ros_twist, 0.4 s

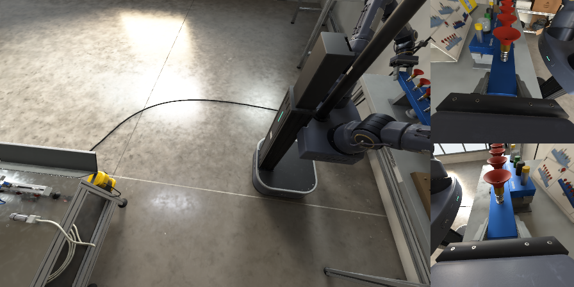R 415 -167 57, 0 86 -51, 100 0 0, 50. L 415 266 54, 0 -87 -49, -100 0 0, 50. Base. Camera -496 -664 735, -7 49 -87, 99 13 0

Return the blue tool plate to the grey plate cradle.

right_twist: {linear: {x: 0.000, y: -0.002, z: -0.014}, angular: {x: 0.01, y: 0.01, z: 0.00}}
right_gripper: {position: 0.040}
left_twist: {linear: {x: -0.002, y: -0.002, z: -0.005}, angular: {x: 0.00, y: 0.00, z: 0.00}}
left_gripper: {position: 0.040}
cmd_vel: {linear: {x: 0.000, y: 0.000}, angular: {z: 0.000}}
